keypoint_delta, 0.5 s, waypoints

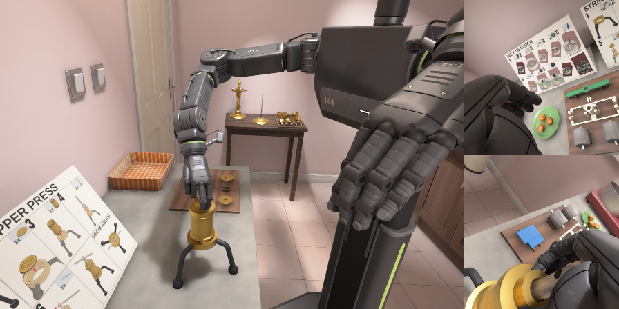R -60 382 583, -1 100 3, 29 3 -96, 33, tips 13 17 104, 20 62 105, 5 63 105, -8 33 50, -18 33 45. L 140 125 213, 0 100 0, 91 0 42, 81, tips 13 10 103, 18 -89 104, 3 -90 105, -11 -90 102, -24 -88 86. Base. Camera 599, 2 40 92, 100 -4 0

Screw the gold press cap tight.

R498500500545501472463499520t500505499i499496499m500496499r500500499l500501498 L499501499 B500500500
